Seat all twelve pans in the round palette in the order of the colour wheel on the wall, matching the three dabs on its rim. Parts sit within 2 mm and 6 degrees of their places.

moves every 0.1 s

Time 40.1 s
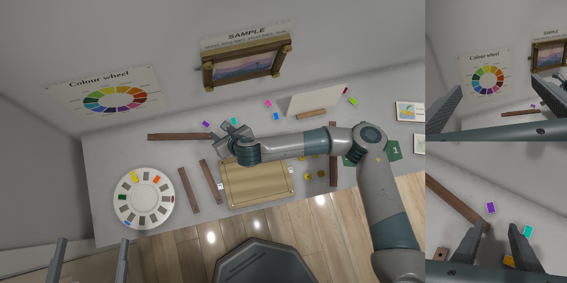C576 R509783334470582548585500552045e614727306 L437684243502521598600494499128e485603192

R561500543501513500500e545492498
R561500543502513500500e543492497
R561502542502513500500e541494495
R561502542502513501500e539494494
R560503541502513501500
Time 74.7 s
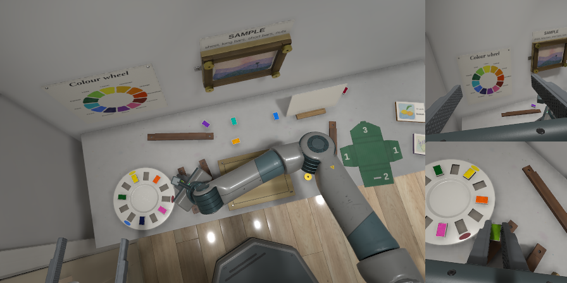C576 R467783287458586530557500582018e574729299 L437684243502521598600494499128e485603192

R427501487500498501500
R427502489500498501500
R427503492500498501500
R428505494
R433507498501498501500
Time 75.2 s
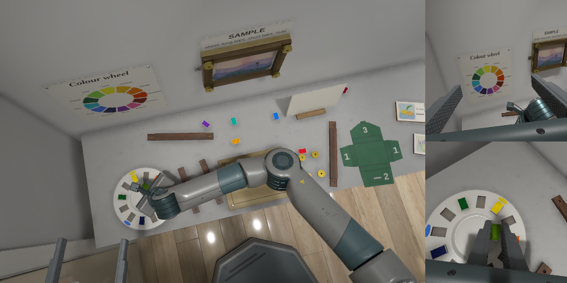C576 R438785283457586528555500583018e549727286 L437685243502521598600494499128e485603192

R440510502501498501500
R455513505501498501500
R471515505
R486513505
hold
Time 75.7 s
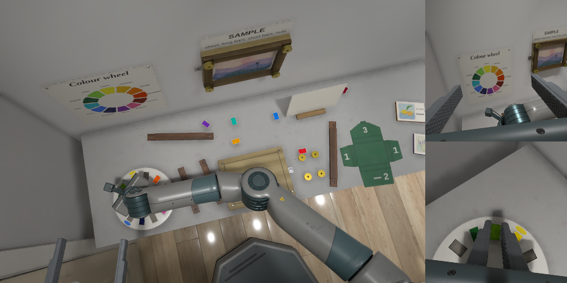C576 R420790284457586528554500584018e535727273 L436685243502521598600494499128e485603192

R500504502
hold
hold
hold
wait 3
R503498501
